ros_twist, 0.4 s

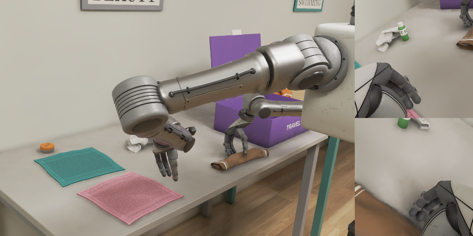R 525 -194 34, -35 6 -94, 94 0 -35, 56, tips 13 15 134, 25 87 136, 7 87 135, -11 87 132. L 487 218 72, -21 -19 -96, -87 48 10, 32, tips 15 -26 134, 25 -75 135, 7 -75 135, -11 -75 131. Base. Camera -357 1099 667, 66 -69 -31, -71 -71 7

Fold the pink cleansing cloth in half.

right_twist: {linear: {x: 0.014, y: 0.001, z: 0.009}, angular: {x: 0.00, y: -0.08, z: 0.00}}
right_gripper: {position: 0.070}
right_thumb: {thumb_x: -0.004, thumb_y: -0.020, thumb_z: -0.002}
right_index: {index_x: 0.000, index_y: 0.023, index_z: -0.002}
right_middle: {middle_x: 0.000, middle_y: 0.024, middle_z: 0.000}
right_ring: {ring_x: 0.000, ring_y: 0.024, ring_z: 0.000}
left_twist: {linear: {x: 0.000, y: 0.000, z: 0.000}, angular: {x: 0.00, y: 0.00, z: 0.00}}
left_gripper: {position: 0.033}
left_thumb: {thumb_x: 0.000, thumb_y: 0.000, thumb_z: 0.000}
left_index: {index_x: 0.000, index_y: 0.000, index_z: 0.000}
left_middle: {middle_x: 0.000, middle_y: 0.000, middle_z: 0.000}
left_ring: {ring_x: 0.000, ring_y: 0.000, ring_z: 0.000}
cmd_vel: {linear: {x: 0.000, y: 0.000}, angular: {z: 0.000}}
